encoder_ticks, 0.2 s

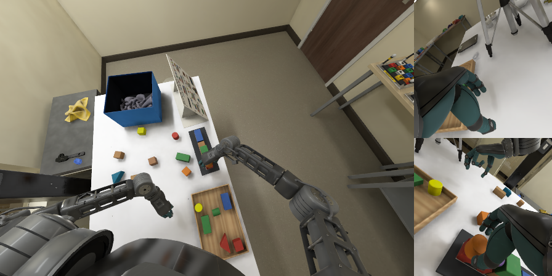R joints 46 17 -85 76 -92 61 103, 366 51 106, -1 -1 -100, -58 81 0, 53, tips 15 13 124, 24 81 125, 6 81 126, -10 40 65. L joints -36 55 -26 127 62 -67 -96, 87 201 111, 0 -1 -100, 63 78 -1, 60, tips 15 -9 124, 24 -84 126, 6 -84 125, -10 -40 66. Torso joints 504. Base. Head 17 69. Camera 213 17 902, 35 11 -93, 30 -95 0
2576,2237,1082,2918,1004,2737,3220,53,15,13,124,24,81,125,6,81,126,-10,40,65,1642,2673,1747,3498,2749,1288,954,60,15,-9,124,24,-84,126,6,-84,125,-10,-40,66,504,0,0,2048,2245,2829

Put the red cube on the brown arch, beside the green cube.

2579,2313,1078,3051,980,2728,3280,53,15,13,124,24,81,125,6,81,125,-10,40,66,1642,2673,1747,3498,2748,1288,955,61,15,-9,124,24,-84,126,6,-84,125,-10,-40,66,504,0,0,2048,2245,2829
